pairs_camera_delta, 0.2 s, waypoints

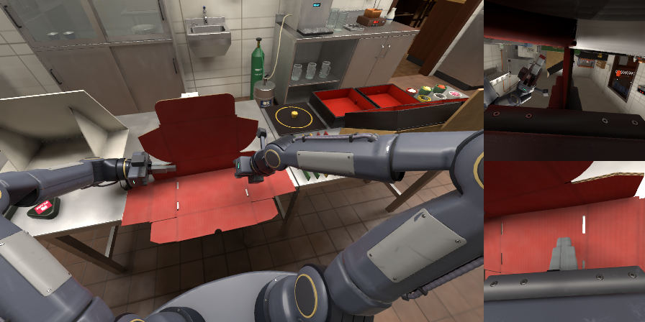R -9 45 630, -46 29 84, 88 4 47, 0. L -231 20 643, 96 -4 27, -22 -71 67, 2. Base. Camera 548, 0 -67 -74

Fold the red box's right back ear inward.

R: position x=+30 y=-10 z=+8 rotation rx=-5.5 ry=-5.4 rz=+1.5 grip=+1 | L: position x=+0 y=-2 z=+2 rotation rx=+0.2 ry=-0.1 rz=+0.0 grip=-2 | base forward=+0 left=+0 turn_left=+0.0
